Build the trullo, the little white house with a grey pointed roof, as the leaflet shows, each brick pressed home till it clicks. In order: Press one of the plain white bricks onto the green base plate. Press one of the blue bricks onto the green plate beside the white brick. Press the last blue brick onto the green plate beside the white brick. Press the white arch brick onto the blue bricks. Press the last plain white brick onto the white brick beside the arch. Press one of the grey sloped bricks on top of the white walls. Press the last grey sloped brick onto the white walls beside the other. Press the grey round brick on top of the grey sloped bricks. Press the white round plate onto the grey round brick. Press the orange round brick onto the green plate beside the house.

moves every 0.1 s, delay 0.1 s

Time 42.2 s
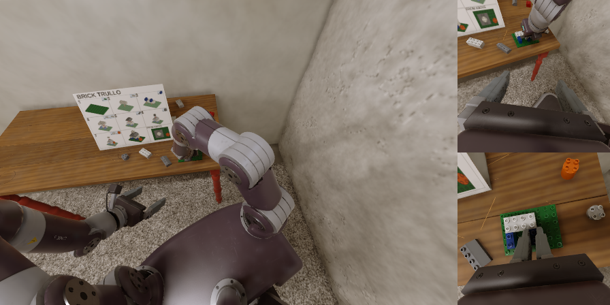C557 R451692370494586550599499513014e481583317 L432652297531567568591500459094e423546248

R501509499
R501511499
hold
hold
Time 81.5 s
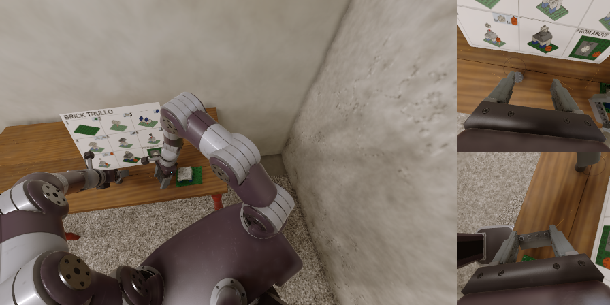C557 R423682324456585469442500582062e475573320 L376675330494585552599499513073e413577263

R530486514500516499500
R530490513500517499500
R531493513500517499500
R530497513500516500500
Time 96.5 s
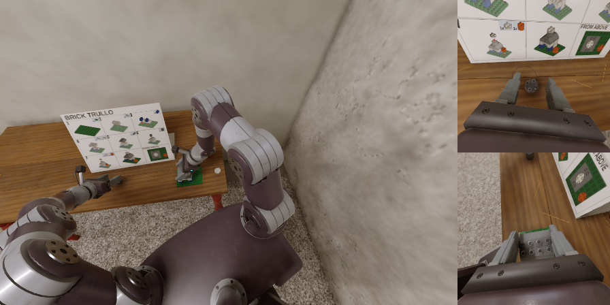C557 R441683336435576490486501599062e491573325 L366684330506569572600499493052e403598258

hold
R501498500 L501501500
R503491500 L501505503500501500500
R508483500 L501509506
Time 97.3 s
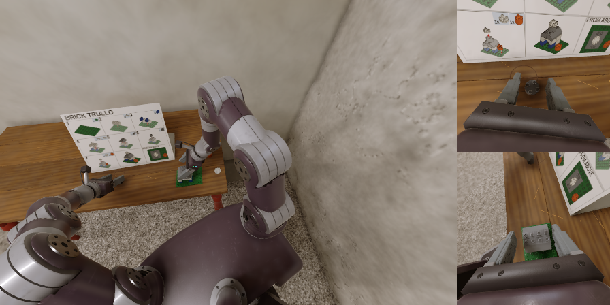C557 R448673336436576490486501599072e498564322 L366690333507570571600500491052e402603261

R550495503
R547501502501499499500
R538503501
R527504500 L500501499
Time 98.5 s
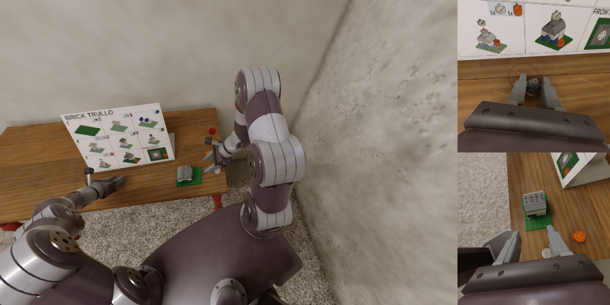C557 R475670338436576491485500599051e517560325 L366693333507569572600500491030e401606261

R501501500 L500498500500500500490
R506503503500499501500 L501491500500500500490
R513507507499498502500 L503482500500501500500
R521513511499498504500 L511474500
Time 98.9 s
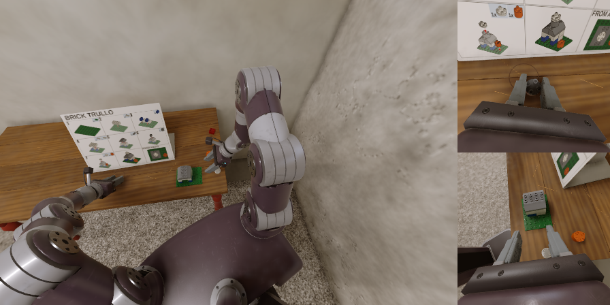C557 R476671339435576490485500599051e518561326 L366692333506570572600500491030e402604261

R525520514499497505500 L522471501500502500500
R524526514500496505500e514517514 L535473503500504500500e519470498
R519529511500497504500e510517507 L545479504500505499500e519469502
R507525506e508518503 L549483503500506499500e519470503
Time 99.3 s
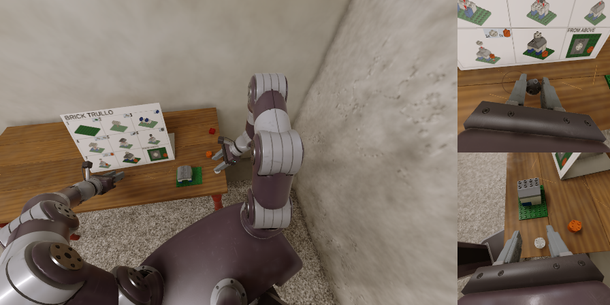C557 R485678344431571486480500598051e526570334 L375680334508570571599501488030e408593259

R498518501e501513501 L550484503500506499500e520472502
R495510499 L550485503500506499500
R498504499500500500500 L551487503500506499500
L552489504500506500500
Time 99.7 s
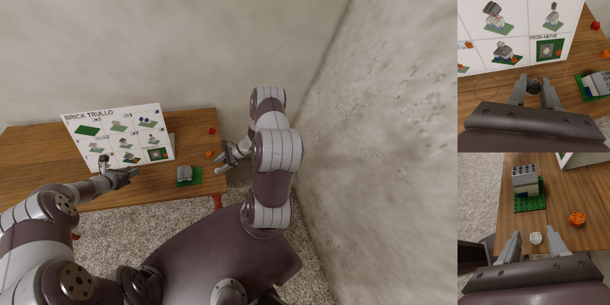C557 R486687346430570485479500598051e527580336 L396673335514570570598500481030e417581260

L553491504500506500500
L553493503500505499500
L553495503501505499500
L553497503501506499500
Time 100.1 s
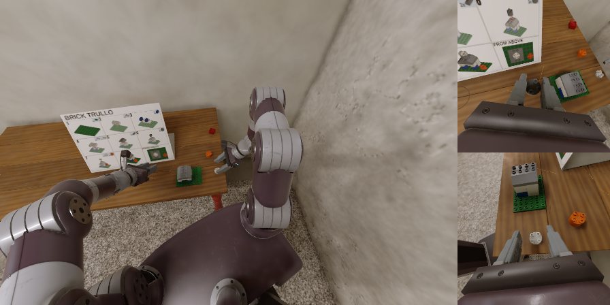C557 R486687346430570485479500598051e527580337 L418669337518570569597500474030e428577258

L552499503500506499500
L550501503500506499500
L545504503500505499500
L531510501
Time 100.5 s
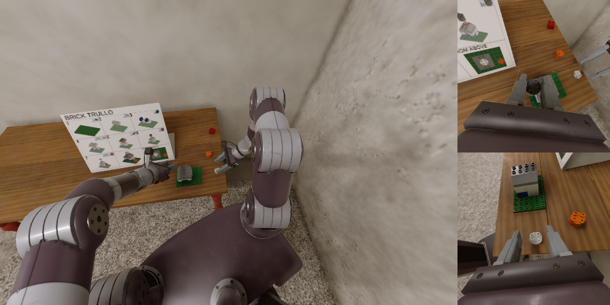C557 R486687346430570485479500598051e527580337 L439669338524569568594500466030e437576257

L516514500500502500500
L506510500
hold
L500501499
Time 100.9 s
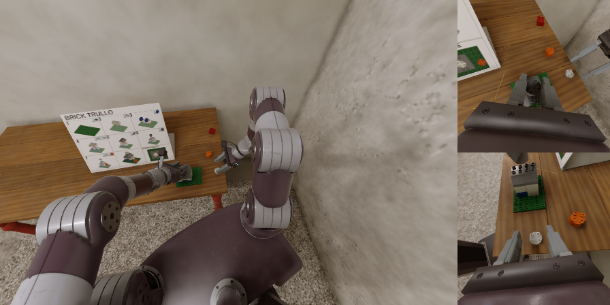C557 R486687346430570485479500598051e527580336 L448673339526570567593500463030e440577259

hold
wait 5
R499500500
hold
hold
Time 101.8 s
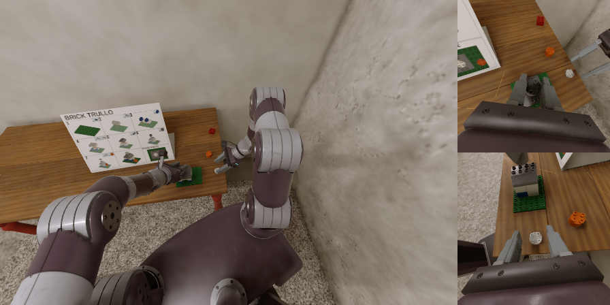C557 R486687346430570485479500598051e527580337 L448673339526570567593500463030e440578260

hold
L501503499501501500500
L502507499
L501507499500501500500
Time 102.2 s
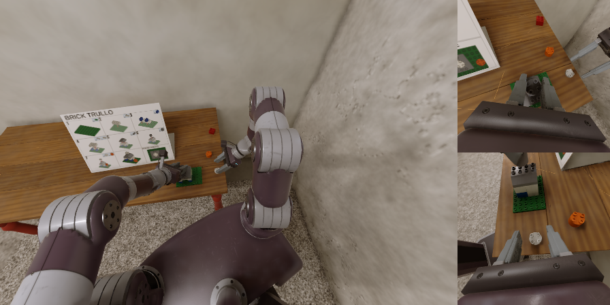C557 R486687346430570485479500598051e527580337 L448674339527569567593500463030e439578260

L500506499e499501506
L500504500e499500506
Re500500500 L500504500e500500506
L500503499501500503500e502501501
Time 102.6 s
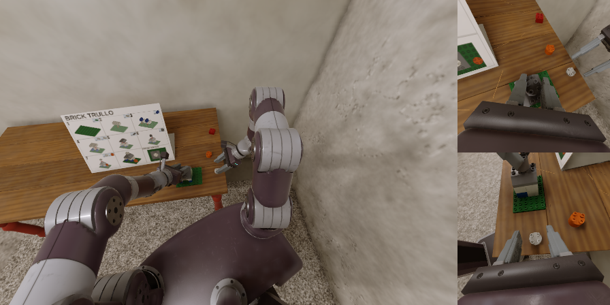C557 R486687346430570485479500598051e527580337 L449677339527569567592500462030e439579262

L501502498502500504500e503501497
L500501498502500500500
R500500500e500500499 L499502499502500495500e495501506
Re501501501 L499502500499500495500e496501505
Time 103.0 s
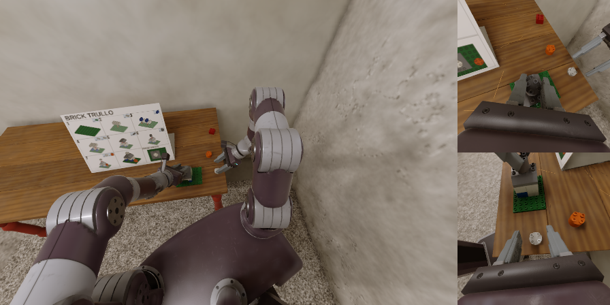C557 R486687346430570485479500598051e527580337 L449677339527568569592502462030e439580262

L499503500495500497500
L500505500494500501500
L501506500495500505500
L501507499499500503500
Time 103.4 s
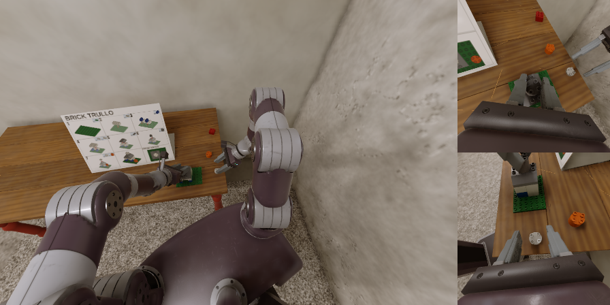C557 R486687346430570485479500598051e527580337 L448678339528571565592499462030e438579265

L500508499502500500500
L500510498502500499500
L500511499
L500512499498500501500
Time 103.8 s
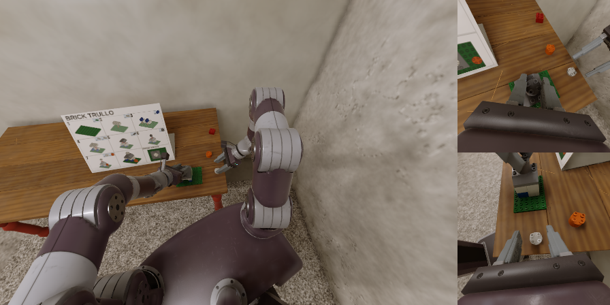C557 R486687346430570485479500598051e527580337 L448678340528569567592500462030e439581265

hold
L500510499
L500507499
L500504499
L500502499499500501500
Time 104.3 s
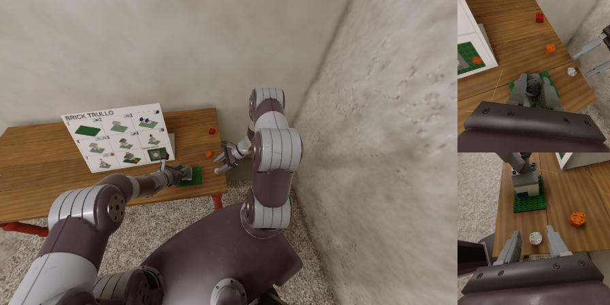C557 R486687346430570485479500598051e527580337 L449678339527569567592500462030e439580264

hold
hold
L500502499499500500510
hold
hold
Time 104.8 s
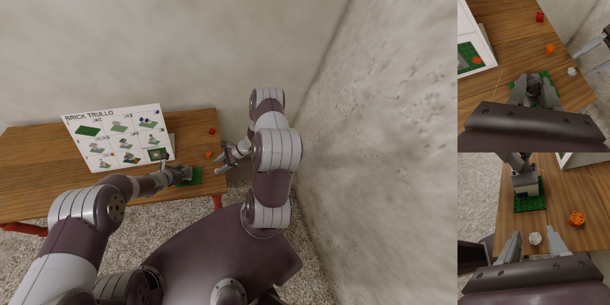C557 R486687346430570485479500598051e527580337 L449678339527569567593500462040e439580264

hold
R500501499 L500498499
R497504498 L498490497
R494509497499500500500 L496480494
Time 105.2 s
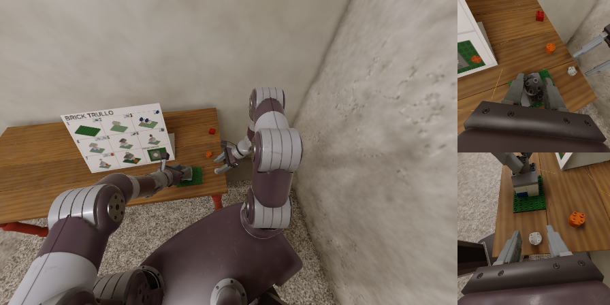C557 R486687346430570485479500598051e527580337 L449678339527570566593500462040e439580264

R494514497 L488470491
R496517498 L480463490
R498515499500501500500 L470464490
R499511499 L463470491
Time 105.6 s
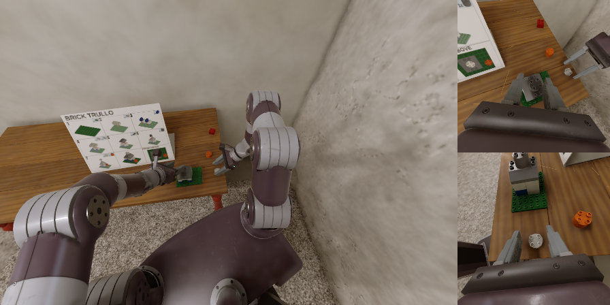C557 R484693345430569484479501598051e525585339 L444666336527569567593500462040e437570259

R500506499 L466480493
L475488495
L487495497
L496499498
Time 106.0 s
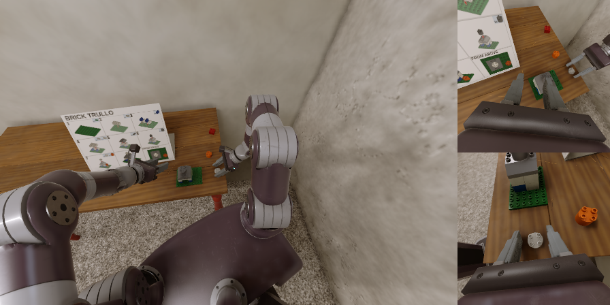C557 R483696345430569484480501598051e525588339 L430656333527570566592500462040e432562256

hold
hold
R500500500500500500460
R500500500500500500460
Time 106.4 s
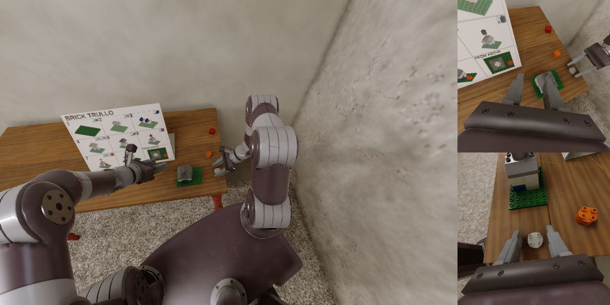C557 R483696345430569485480501598051e525588339 L429656332527570566593500462040e431561256

R500500500500500500460
R500500499500500500490
R500499499500500500490
R500491499500500500490
R498481499
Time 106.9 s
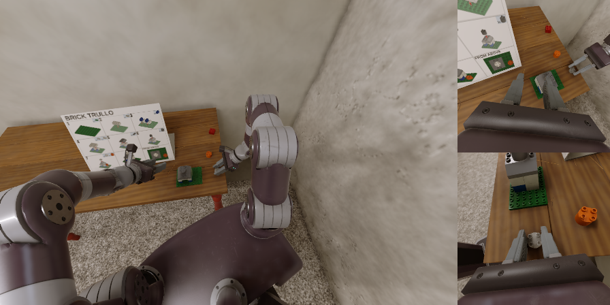C557 R483695345430569484480501598030e525588339 L429656332527570566593500462040e431561256

R491471498
R483465495500501501500
R471464492500502501500
R462467490500502501500
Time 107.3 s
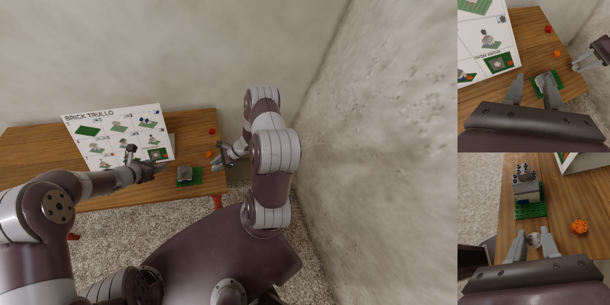C557 R480684344430570486481501598030e522577334 L429656332527570566593500462040e431561256

R457471489500502501500
R455475488500502501500
R454481488500502501500
R457488489501503501500
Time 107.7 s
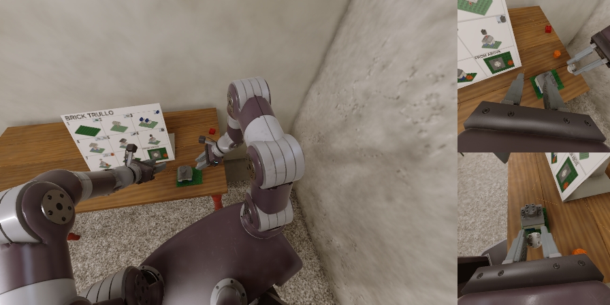C557 R462671340429570488484501599030e511566324 L429656332527570566593500462040e432561256

R469500492
R483510495
R493509498 L500500500
hold
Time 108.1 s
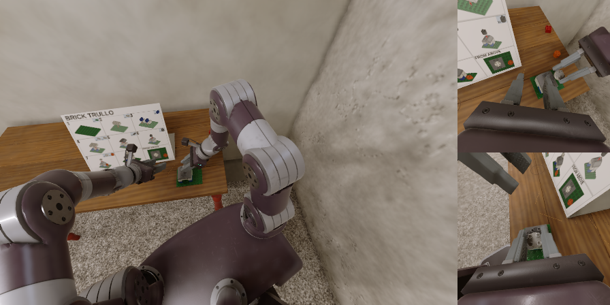C557 R449670336429569490486500599030e503566320 L429656332527570566593500462040e432561256

R500501499
hold
hold
R500500500
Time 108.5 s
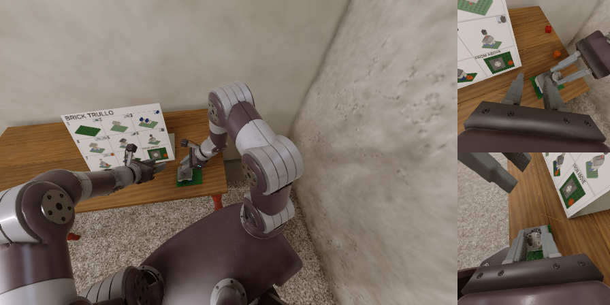C557 R448671336428569491487500599030e502567320 L429656332527570566593500462040e431561256

hold
hold
R496501500499500500500
R492502500
R490503501499499500500
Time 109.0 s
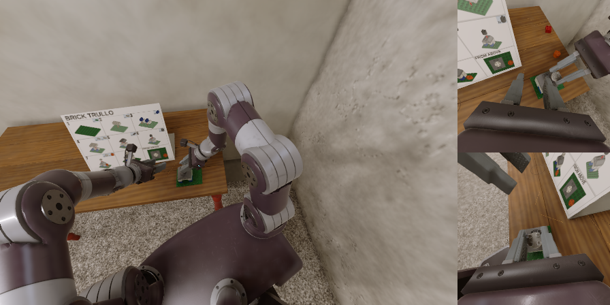C557 R447671336429569490486501599030e502567320 L429656332527570566593500462040e431561256

R492502501499499500500
R495503501499500501500
R498504500
R500504499
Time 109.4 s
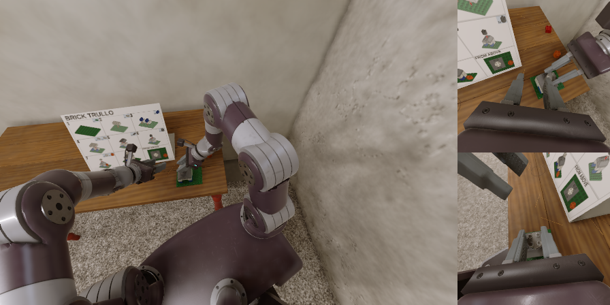C557 R444673337428569488486502599030e499569321 L429656332527570566593500462040e431561256

R501504499
R501503500498500499500
R500502500496500499500
R500501500498500502500
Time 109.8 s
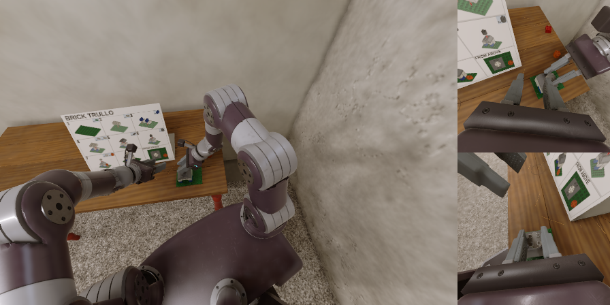C557 R444674337429569487486504599030e499570322 L429656332527570566593500462040e431561256

R501501499503500505500
R500502499506500502500
R500503499505500497500
R500504499501500494500
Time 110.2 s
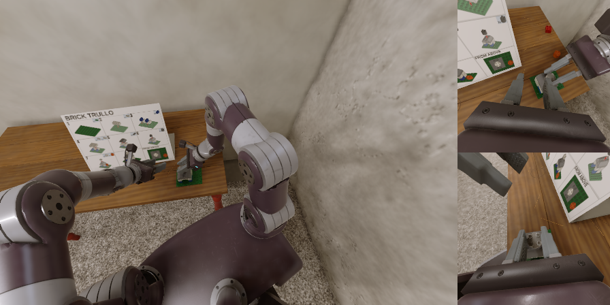C557 R444674337426567490486499599030e500571322 L429656333527570566593500462040e431561256

R500505499498500494500
R500507499498500498500
R501508499499500502500
R501509499
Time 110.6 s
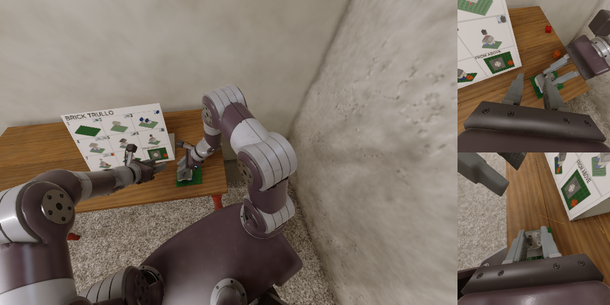C557 R444675337429570489485501599030e498570322 L429656333527570566593500462040e431561256

R501510499
R500511499
hold
R500509499
R500506499
R500504499
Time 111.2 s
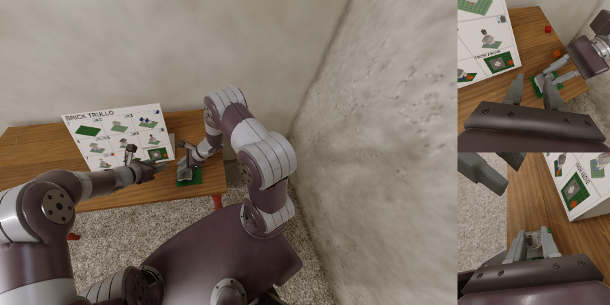C557 R444675337428568489486501599030e499571323 L429656333527570566593500462040e431561257

R501502499499500499500
R501501499
hold
hold
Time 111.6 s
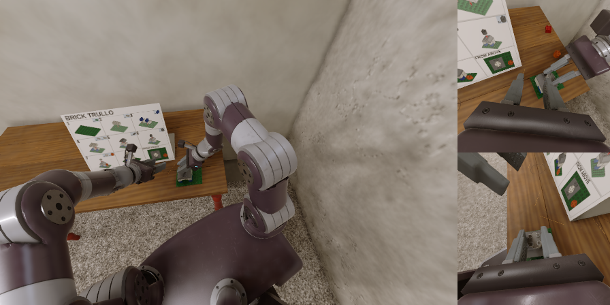C557 R444675337428569488485502599030e499571322 L429656332527570566593500462040e432561256

R500501499500500500521
hold
hold
hold
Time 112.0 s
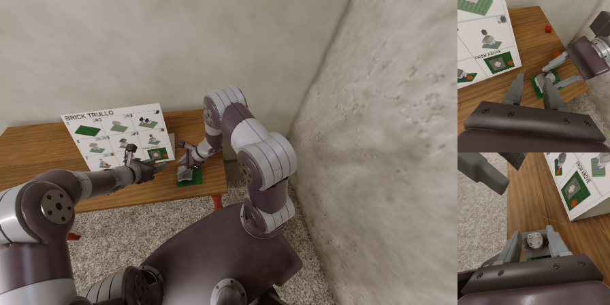C557 R444675337428569488486502599051e499571322 L429656332527570566593500462040e431561256

R502495500
R506486501
R514481508500501498500
R524482519501502495500
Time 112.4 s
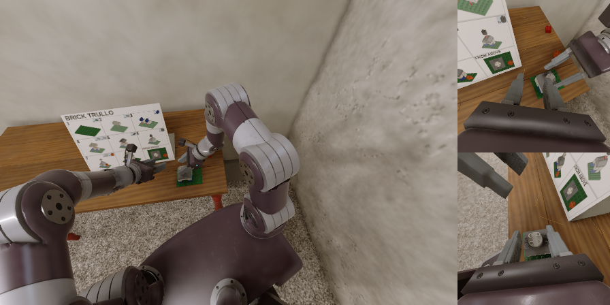C557 R446671337428569488486502599051e500568321 L429656332527570566593500462040e432561256

R532491530501503493500
R537503538501504492500
R538515541502505491500
R537522540502505491500
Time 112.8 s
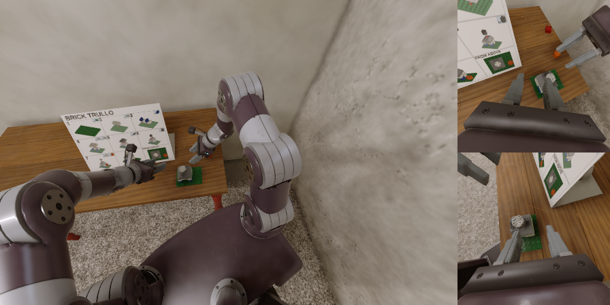C557 R459669351435576493491502600051e508563324 L429656332527570566593500462040e431561256

R534526538501505491500
R531529536501505491500
R521529528502504493500
R507525517502502496500
